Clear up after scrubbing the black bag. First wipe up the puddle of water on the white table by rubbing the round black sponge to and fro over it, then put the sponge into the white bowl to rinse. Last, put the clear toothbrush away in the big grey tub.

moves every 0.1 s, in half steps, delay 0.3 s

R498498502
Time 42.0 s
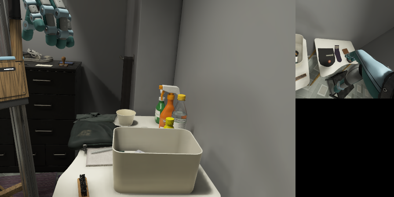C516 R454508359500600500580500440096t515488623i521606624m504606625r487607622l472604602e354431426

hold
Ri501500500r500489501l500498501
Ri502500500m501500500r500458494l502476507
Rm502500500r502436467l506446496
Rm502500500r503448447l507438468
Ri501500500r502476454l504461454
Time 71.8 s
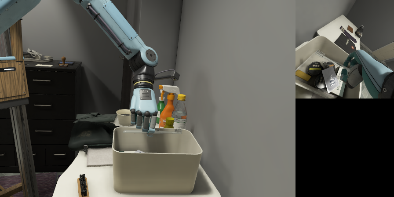C516 R505576415500600499511499401000t518535606i520556608m506544563r490542556l478541551e425464444

hold
hold
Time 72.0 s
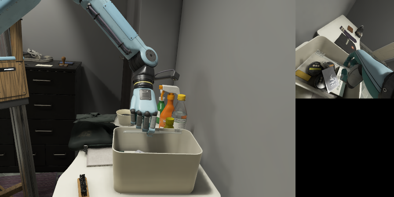C516 R505576415500600499511499401000t518535606i520556608m506544563r490542556l478541551e425464444

R498518502
R498542502
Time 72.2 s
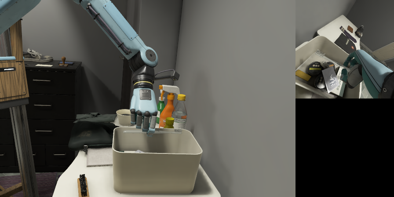C516 R505576415500600499511499401000t518535606i520556608m506544563r490542556l478541551e425464444

R500572502
R500586500e539548514
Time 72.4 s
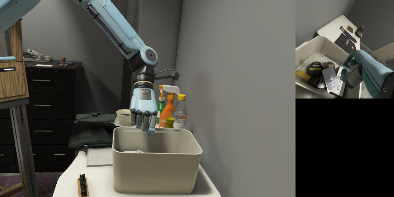C516 R505576416500600499511499401000t518535606i520556608m506544563r490542556l478541551e425464445

R498586500e538550516
R498574500e532544516
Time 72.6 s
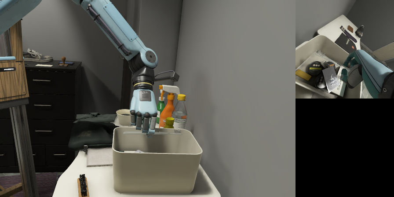C516 R505578416500600499511499401000t518535606i520556608m506544563r490542556l478541551e426465445

R498556500e525534511
R498540500e519526508
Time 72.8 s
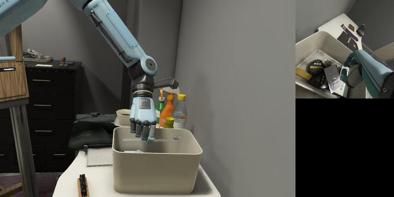C516 R505585416500600499511499401000t518535606i520556608m506544563r490542556l478541551e429468446

R498524500e511516505
Re506508503
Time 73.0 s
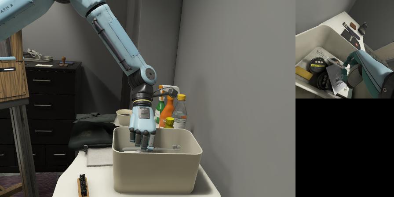C516 R505592416500600499511499401000t518535606i520556608m506544563r490542556l478541551e432472447

hold
hold
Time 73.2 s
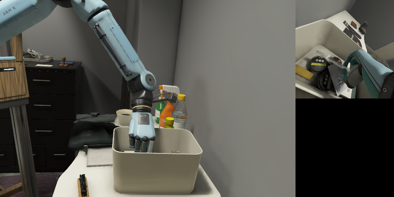C516 R505596416500600499511499401000t518535606i520556608m506544563r490542556l478541551e434475448

R498498502
hold
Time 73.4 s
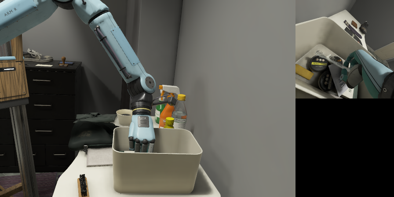C516 R505597416500600499511499401000t518535606i520556608m506544563r490542556l478541551e434476448

Rt500503499i500496498
Rt500501500i500499500
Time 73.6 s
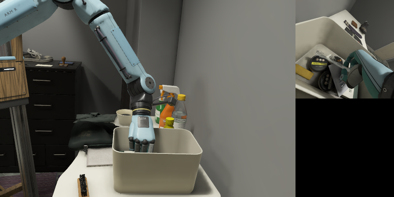C516 R505598416500600499511499401000t518535606i520556608m506544563r490542556l478541551e434476448

Rt500499500i500501500
hold
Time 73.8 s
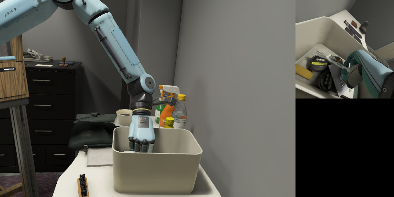C516 R505598416500600499511499401000t518535606i520556608m506544563r490542556l478541551e434476448

Rt500499499i500501499
Rt500498499i500501499
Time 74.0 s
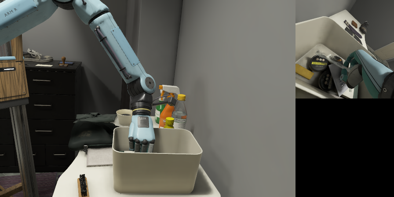C516 R505598416500600499511499401001t518535606i519557608m506544563r490542556l478541551e434476448

Rt500494500i500505499m500500501r500500501
Rt500494501i499508500m500499505r500498503l501498503
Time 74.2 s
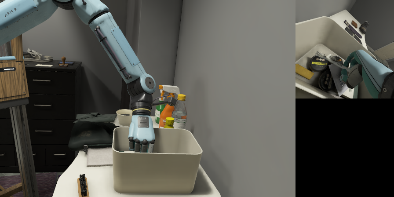C516 R505598416500600499511499401002t518534606i519558609m506544563r490542556l478541551e434476448

Rt500496501m500498507r500499506l501498505
Rt500499501m500499507r500499504l500499504
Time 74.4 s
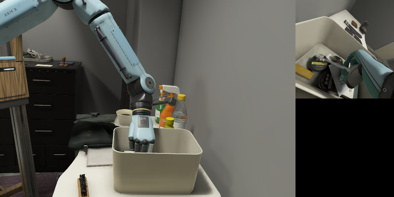C516 R505598416500600499511499401003t518533605i519558608m506544563r490542556l478541551e434476448

R498490500i499501500m500500506r500500503l500500502
R498476500t500501500m500501504r500500502l500500502
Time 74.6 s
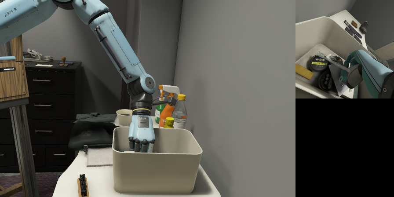C516 R505598416500600499511499401009t517529606i519562608m506544564r490541557l478541551e434476448

R498456500m500501503
R498438500r500500502
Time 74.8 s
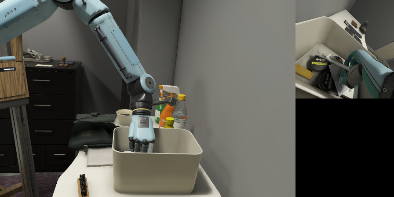C516 R505598416500600499511499401012t517527606i518566608m506543569r490541561l479539555e434476448

R498414500r500500502l500500502e463452488
R498394500r500500502e453444485
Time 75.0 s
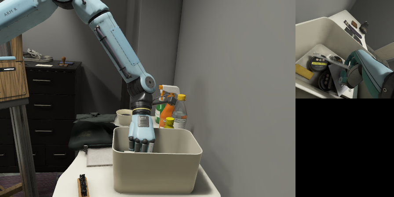C516 R505597416500600499511499401012t517528606i518566608m506543572r490540562l478539556e434475448

R492376501r500500502e443434485
R481368504r500500502l501500501e433428484
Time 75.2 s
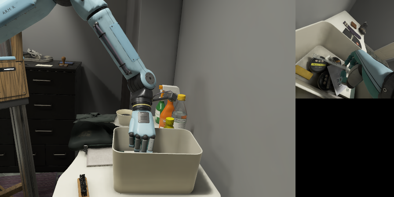C516 R505593416500600499511499401012t517528606i518566608m506544574r490541563l478539557e432473447

R457376507l501500501e423424487
R428394510e411420490
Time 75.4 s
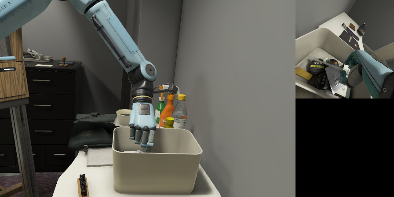C516 R505585416500600499511499401012t517528606i518566608m506544574r490540564l478539558e429468446

R404416511e404424493
R392438514e404430495
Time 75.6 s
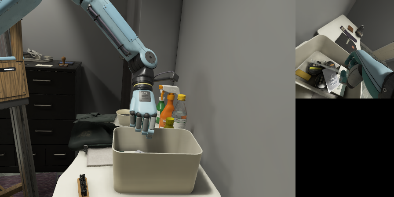C516 R504575416500600499511499401011t518529606i518566608m506544574r490540565l478539559e424463445

R398458512e416442496
R414470510e432456496
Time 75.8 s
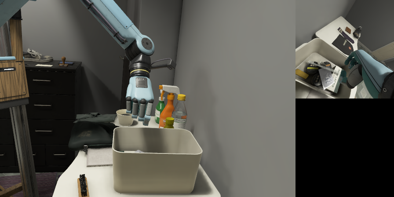C516 R500566417501600499511499401011t518529606i518566608m506544574r490540566l479539559e417456444

R441482507e454472497
R467488504e474486499
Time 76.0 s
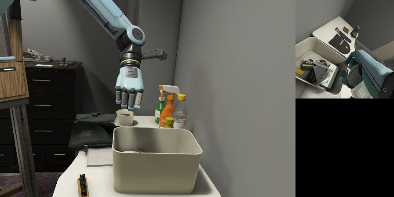C516 R492560417501600499511499401011t518529606i518566608m506544574r490540566l479539559e409450443

hold
hold
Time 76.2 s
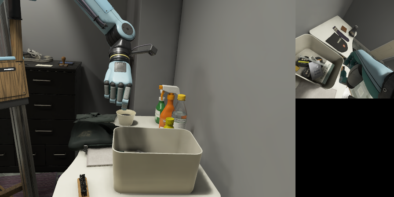C516 R484558418501600499511499401011t518529606i518566608m506544574r490540566l479539559e403446443

hold
hold
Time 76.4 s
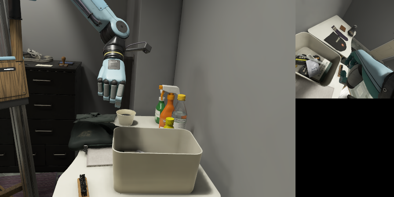C516 R480556419501600499511499401011t518529606i518566608m506544574r490540566l479539559e400445443

hold
hold
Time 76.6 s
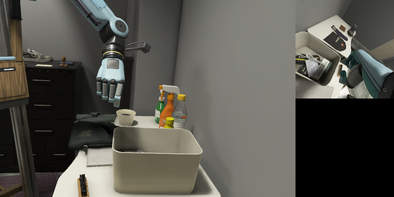C516 R480556419501600499511499401011t518529606i518566608m506544574r490540566l479539559e400444443

hold
hold
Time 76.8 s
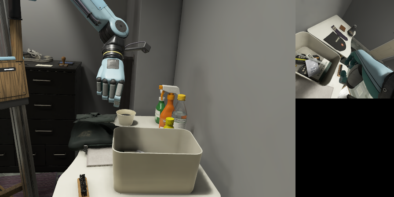C516 R480556419500600499511499401011t518529606i518566608m506544574r490540566l479539559e400444443

hold
hold
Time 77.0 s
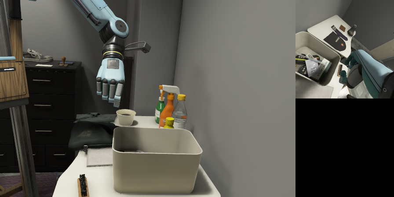C516 R480556419500600499511499401011t518529606i518566608m506544574r490540566l479539559e400444443

hold
hold
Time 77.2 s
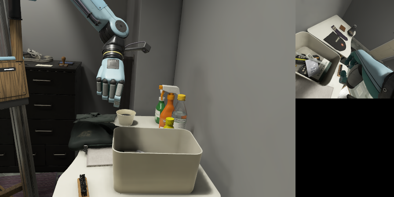C516 R480556419500600499511499401011t518529606i518566608m506544574r490540566l479539559e400444443

hold
hold
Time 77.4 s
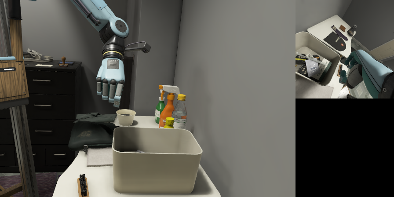C516 R480556419500600499511499401011t518529606i518566608m506544574r490540566l479539559e400444443

hold
hold
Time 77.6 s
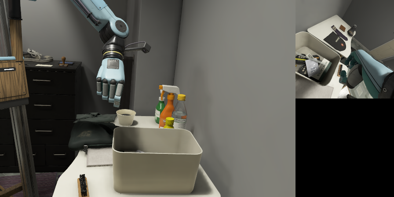C516 R480556419500600499511499401011t518529606i518566608m506544574r490540566l479539559e400444443

hold
hold
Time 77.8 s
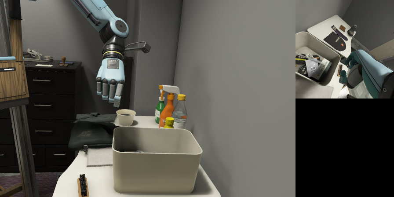C516 R480556419500600499511499401011t518529606i518566608m506544574r490540566l479539559e400444443

done
